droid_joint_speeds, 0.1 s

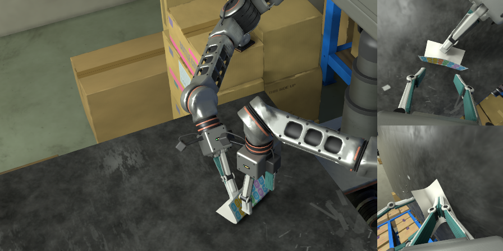R joints 64 -7 -74 46 -99 60 -164, 599 219 20, -3 74 -67, 2 -67 -74, 0. L joints 69 44 -70 97 114 -118 27, 562 288 70, 0 0 -100, -88 -47 0, 85. Torso joints 290. Camera 988 1147 1227, -21 -70 -69, -93 36 -8

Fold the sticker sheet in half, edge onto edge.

[0.00, 0.00, 0.00, 0.00, 0.00, 0.00, 0.00, 1.00, 0.00, 0.00, 0.00, 0.00, 0.00, 0.00, 0.00, 0.41, 0.000]
